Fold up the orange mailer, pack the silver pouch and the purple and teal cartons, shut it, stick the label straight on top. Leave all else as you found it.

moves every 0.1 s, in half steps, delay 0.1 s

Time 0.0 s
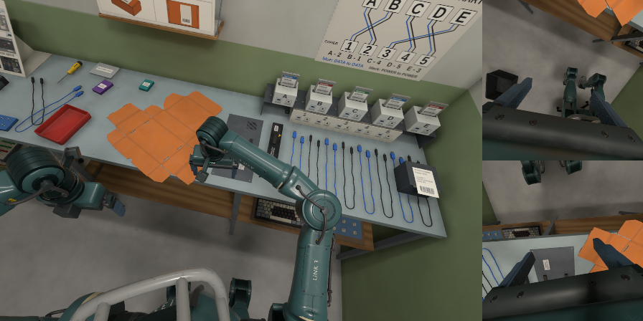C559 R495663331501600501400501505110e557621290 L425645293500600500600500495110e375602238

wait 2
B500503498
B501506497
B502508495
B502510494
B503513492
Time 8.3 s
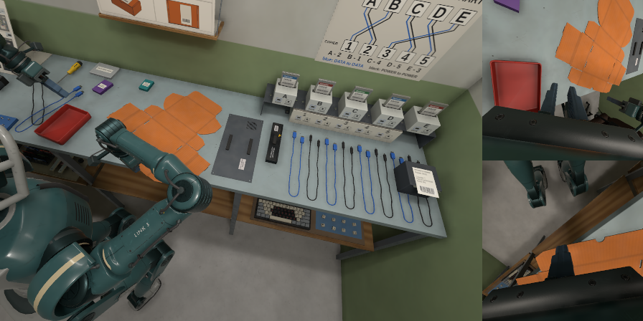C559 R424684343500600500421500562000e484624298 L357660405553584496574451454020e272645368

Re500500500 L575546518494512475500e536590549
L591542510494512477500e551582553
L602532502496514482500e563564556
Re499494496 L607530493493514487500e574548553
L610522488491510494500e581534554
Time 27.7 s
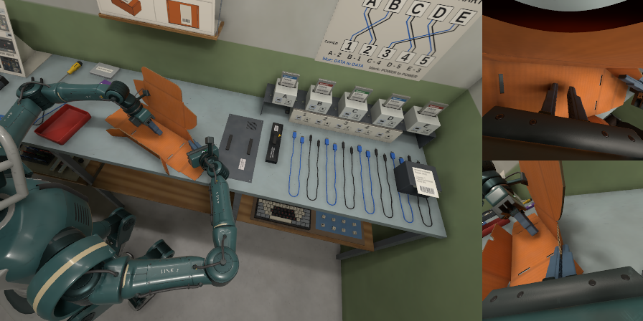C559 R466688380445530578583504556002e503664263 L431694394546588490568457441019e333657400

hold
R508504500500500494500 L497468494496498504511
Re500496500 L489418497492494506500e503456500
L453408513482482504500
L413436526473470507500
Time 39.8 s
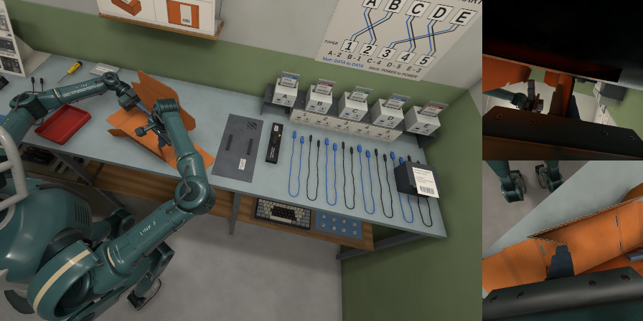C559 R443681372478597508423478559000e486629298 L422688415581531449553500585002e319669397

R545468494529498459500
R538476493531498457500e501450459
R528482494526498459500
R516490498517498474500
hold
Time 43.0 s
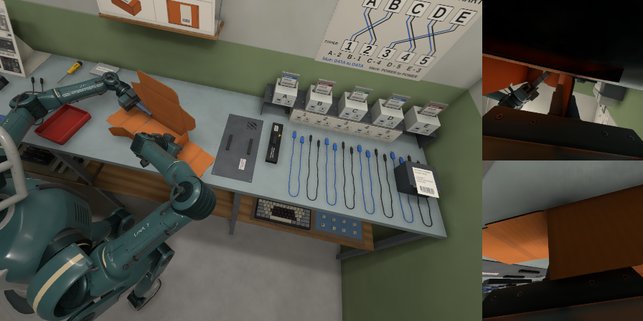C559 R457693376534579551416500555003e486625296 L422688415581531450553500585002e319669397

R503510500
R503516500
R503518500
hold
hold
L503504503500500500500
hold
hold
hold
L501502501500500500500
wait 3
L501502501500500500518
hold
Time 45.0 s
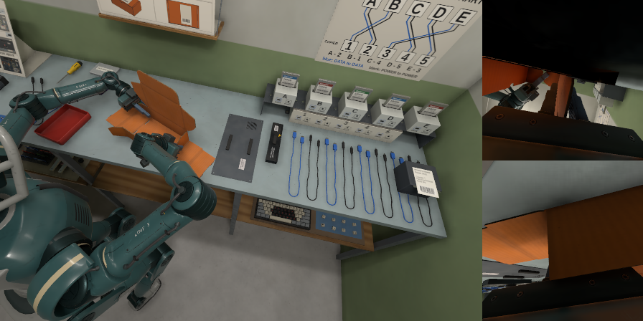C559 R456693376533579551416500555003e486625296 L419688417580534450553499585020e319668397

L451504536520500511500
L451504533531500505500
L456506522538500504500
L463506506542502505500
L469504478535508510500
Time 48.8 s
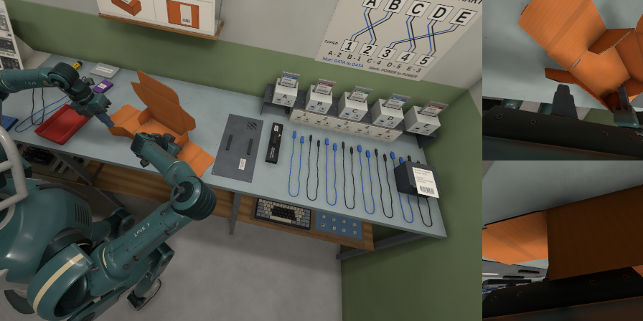C559 R456693376533579551416500555003e486625296 L391679384525596489597474497000e305645394

L497576489493500507500
L492566517
L483544543
L489522557501508499500
L502508564503516497500
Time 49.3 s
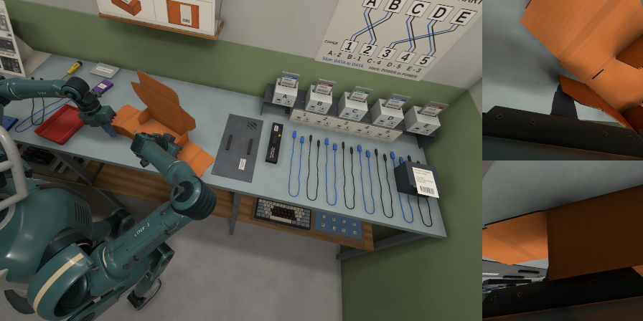C559 R456693376533579551416500555003e486625296 L388693390522596486597477495000e303650393

L523502562504518499500
L542502552504518499500
L553500538503520497500e553492518
L557500525501520499500
L561500506499518501500
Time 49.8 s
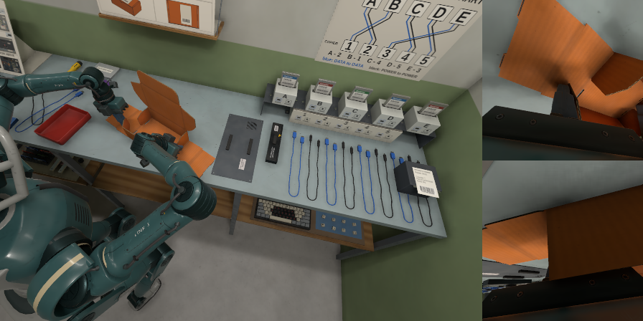C559 R456693376533579551416500555003e486625296 L399693402522596484594475477000e315650397

L562502488496518501500
L559502471496520501500
L551502460496520501500
L535500447494520500500
L518500442494518500500
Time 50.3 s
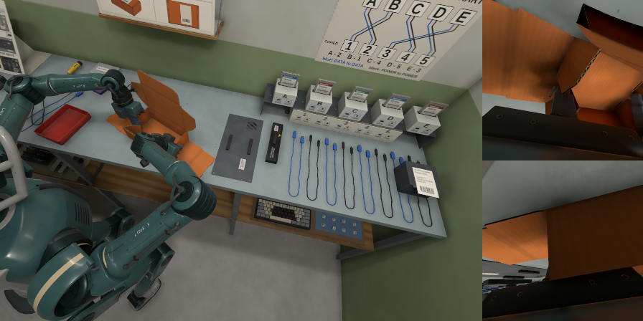C559 R456693376533579551416500555003e486625296 L412693394516596476589475461000e330650400

L507502462496510501500
L503498489
L503474508
L503444523501500499500
L495426540510504501500
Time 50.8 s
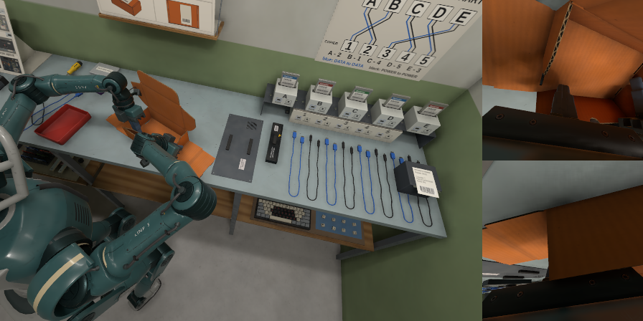C559 R456693376533579551416500555003e486625296 L414687391515596475587475457000e333648400

L479426555518506504500
L458448565520506505500e477466495
L440480573520506505500e460478495
L424506574517506508500
L414520573516504510500
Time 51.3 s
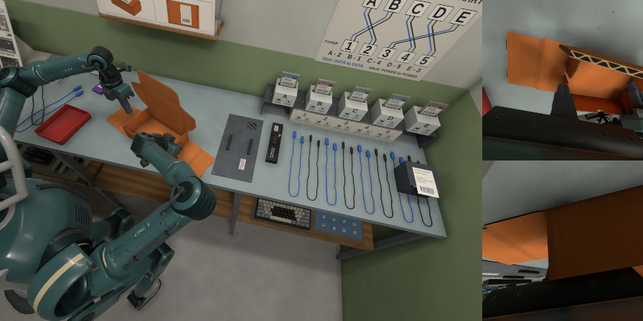C559 R456693376533579551416500555003e486625296 L403676406510599490585486449000e328641399

L413530572513502510500
L416540566509502508500
L420554562506502508500
L430564554504500507500
L459558533503500506500
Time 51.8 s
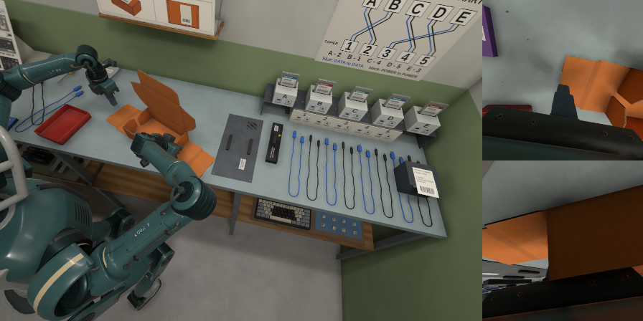C559 R456693376533579551416500555003e486625296 L377689425502600499584498446000e310647396

L486548511
L500540503501500501500
L501532501
L501518501
L501514501
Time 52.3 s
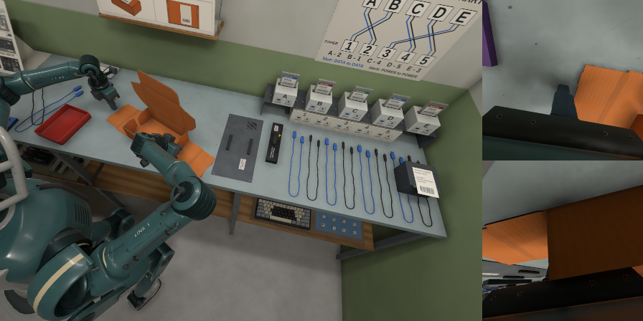C559 R456693376533579551416500555003e486625296 L375696427501600500584499446000e309650396

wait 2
L515512493e509496503
L527510484e517494505
L532510481
L527510484
L517508491
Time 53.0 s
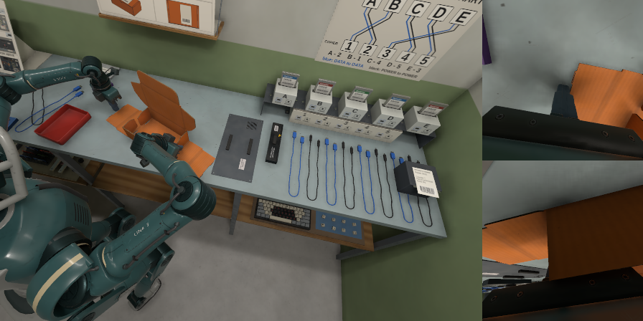C559 R456693376533579551416500555003e486625296 L379696425500600500585500447000e311649396

L513506493
L513502493
L513496493
L513488493
L514480491
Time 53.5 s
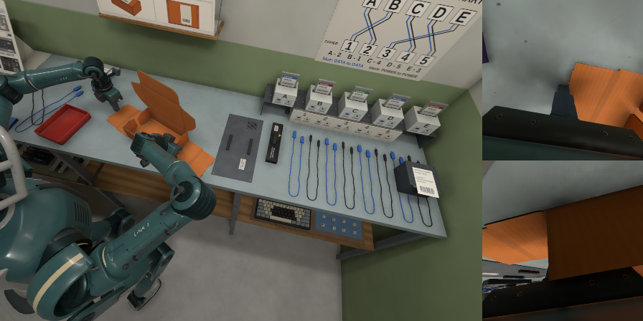C559 R457693376533579551416500555003e486625296 L379696425499600501585501447000e312648396

L517472491
L521464487
L525462486
L528466483
L530472481
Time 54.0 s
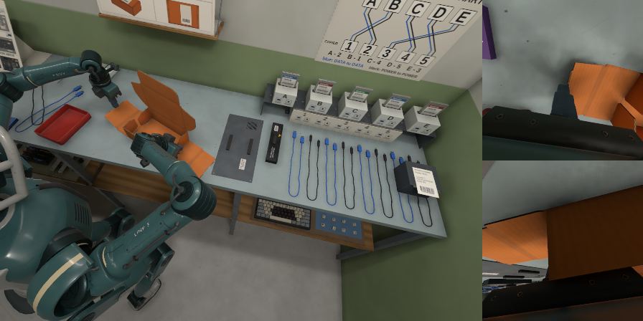C559 R457693376533579551416500555003e486625296 L382687423499600500585501447000e315645397

L528478483
L508488497
L486500511
L465526524
L459552527
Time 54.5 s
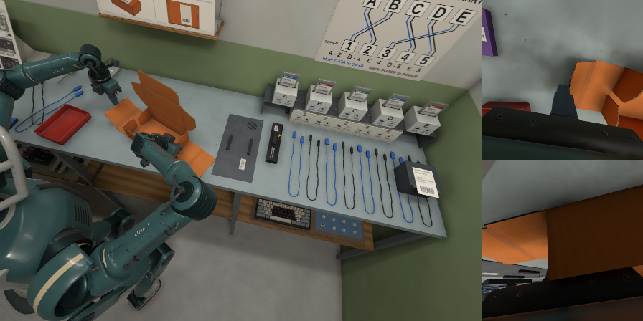C559 R457693376533579551416500555003e486625296 L382684423500600500584500446000e313645397

L473562519
L493558507
L510536496
L518512490499500499500
L518498490494500492500
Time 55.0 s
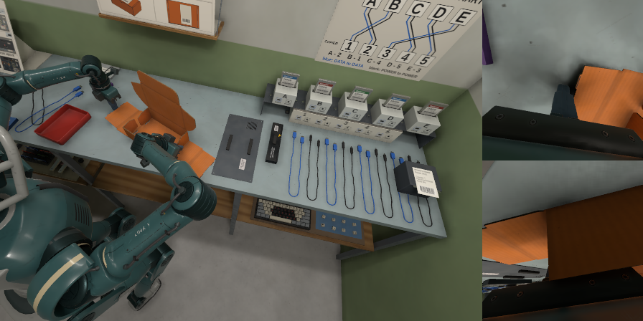C559 R457693376533579551416500555003e486625296 L378696425500600500584499446000e310650396

L513496493490500485500e491498497
L513486493487500479500
L517476491486500478500
L521470487484502476500
L525466486486502478500
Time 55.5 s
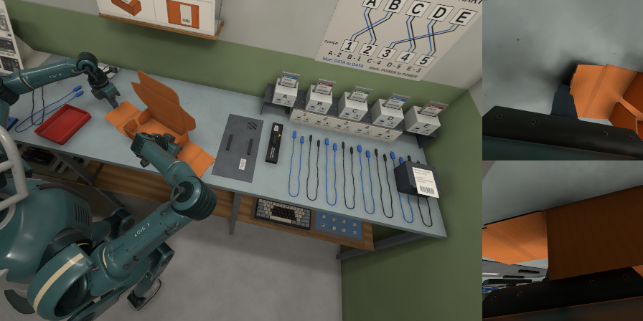C559 R457693376533579551416500555003e486625296 L382692423517598490583480448000e307650395

L528468483486500480500
L531470483489500483500
L534470483498500482500
L538472484507500479500
L525484491506502486500
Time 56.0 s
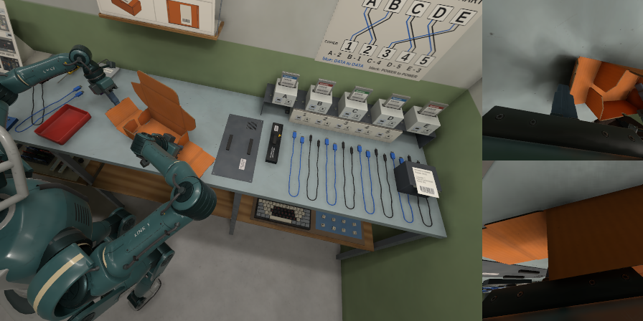C559 R457693376533579551416500555003e486625296 L389683418535592483577461449000e306650395

L510496498
hold
hold
L518490501511500486540
L535480501522502471540
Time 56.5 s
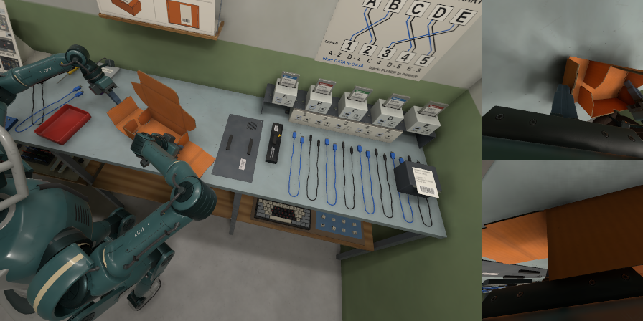C559 R457693376534579551416500555003e486625296 L392681418540590485574459447000e305650394

L544480495528504466540
L551484491527504464540
L554492488525506463540e477508489
L551500488521508464500
L547504484510508473500
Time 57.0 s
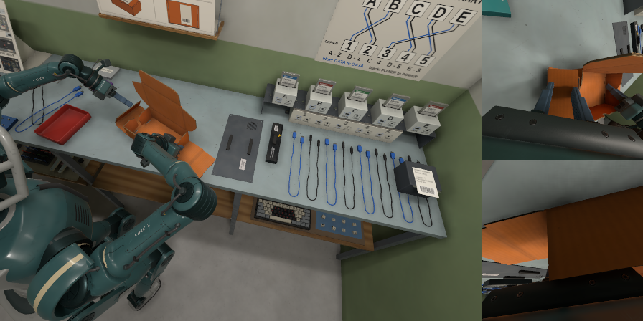C559 R457693376533579551417499555003e486625295 L403677416564576503559453435038e299652392

L544508481500508486500
L542510477497506494500
L539512477497502497500
L539512477
L537510477500498500500
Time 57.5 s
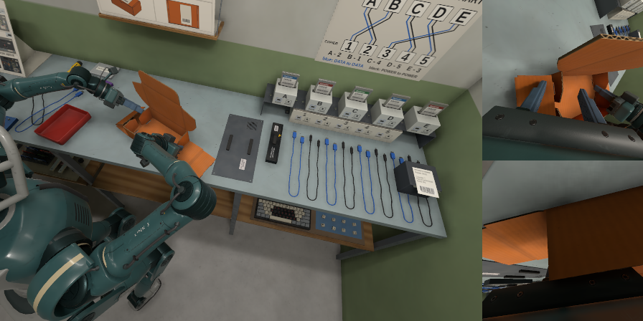C559 R457693376534579551417500555003e486625296 L415679410574567502549448430060e304655394

L524510484507492510500
L510510490513484521500
L503510494514480525500
L499510496517480525500e535468510
L497508497517482525500e541470509
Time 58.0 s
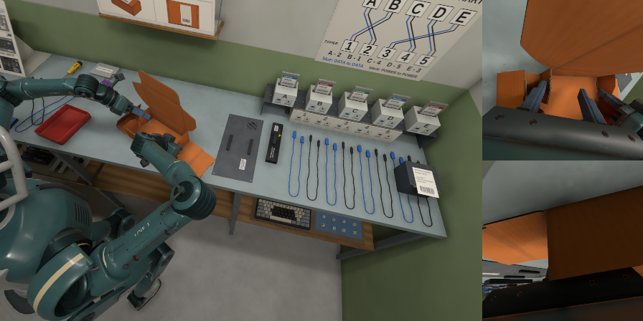C559 R457693376534579551417500555003e486625296 L420681406562576517564463432060e313649397

L497504497516482524500e544478509
L500504500509488514500
L499502501503496506500
L500502503
hold
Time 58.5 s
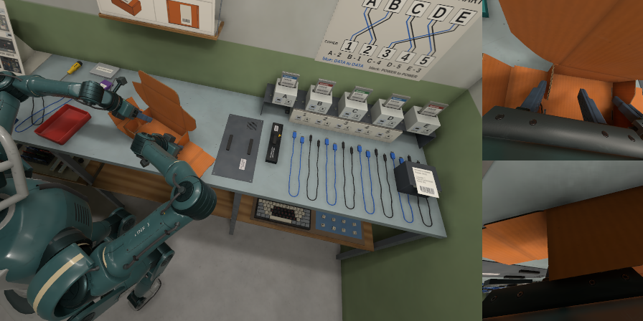C559 R457693376534579551417500555003e486625296 L419682405548582530575479437060e319646398

L500504500501500501473
L492510500506494508500
L484518502510488515500
L487526504510486518500
L493532504510486518500
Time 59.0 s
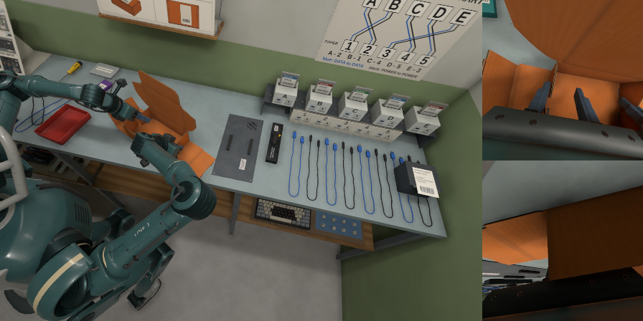C559 R457693376534579551417500555003e486625296 L417684405542583536579486440041e321646398

L496534504511490514500
L500530503510494507500
L500520500
hold
hold
